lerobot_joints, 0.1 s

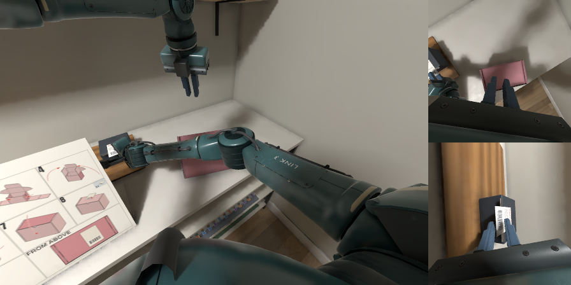R joints 76 -12 -102 53 20 -27 -17, 608 238 909, 68 59 -43, 33 28 90, 22. L joints 127 -6 -117 56 129 -75 28, 549 -74 1146, 26 -11 -96, -43 -90 -1, 15. Torso joints 384. Base. Head -15 41. Camera 110 -22 1320, 72 -20 -66, -27 -96 0
{"right_j1.pos": 75.6, "right_j2.pos": -12.1, "right_j3.pos": -102.1, "right_j4.pos": 53.1, "right_j5.pos": 20.4, "right_j6.pos": -26.6, "right_j7.pos": -17.0, "right_grip.pos": 20, "left_j1.pos": 126.8, "left_j2.pos": -6.0, "left_j3.pos": -117.1, "left_j4.pos": 56.0, "left_j5.pos": 128.5, "left_j6.pos": -74.9, "left_j7.pos": 28.0, "left_grip.pos": 13, "t1.pos": 384.3, "forward.pos": 0.0, "left.pos": 0.0, "turn_left.pos": 0.0, "pan.pos": -15.4, "tilt.pos": 41.3}

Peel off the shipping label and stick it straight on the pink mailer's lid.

{"right_j1.pos": 75.6, "right_j2.pos": -12.1, "right_j3.pos": -102.1, "right_j4.pos": 53.1, "right_j5.pos": 20.4, "right_j6.pos": -26.6, "right_j7.pos": -17.0, "right_grip.pos": 20, "left_j1.pos": 126.8, "left_j2.pos": -6.0, "left_j3.pos": -117.1, "left_j4.pos": 56.0, "left_j5.pos": 128.5, "left_j6.pos": -74.9, "left_j7.pos": 28.0, "left_grip.pos": 13, "t1.pos": 384.3, "forward.pos": 0.1, "left.pos": -0.3, "turn_left.pos": 0.0, "pan.pos": -15.4, "tilt.pos": 41.3}
